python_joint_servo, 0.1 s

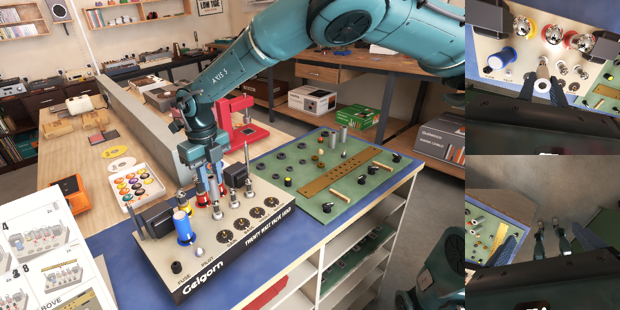R joints 102 12 -85 79 -80 100 -112, 481 -10 324, 0 0 -100, 0 -100 0, 110. L joints 53 132 -102 80 126 -58 -13, -12 716 174, 1 0 -100, 79 -61 0, 28. Torso joints 499. Base. Camera -475 520 542, 82 24 -52, 21 -97 -12
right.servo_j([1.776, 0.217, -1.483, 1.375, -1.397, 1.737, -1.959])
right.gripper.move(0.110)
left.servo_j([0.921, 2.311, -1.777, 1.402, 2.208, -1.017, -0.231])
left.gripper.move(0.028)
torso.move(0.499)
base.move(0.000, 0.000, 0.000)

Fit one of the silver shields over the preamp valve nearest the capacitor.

right.servo_j([1.775, 0.217, -1.484, 1.376, -1.398, 1.736, -1.959])
left.servo_j([0.928, 2.267, -1.822, 1.383, 2.218, -0.973, -0.236])
left.gripper.move(0.016)
torso.move(0.500)
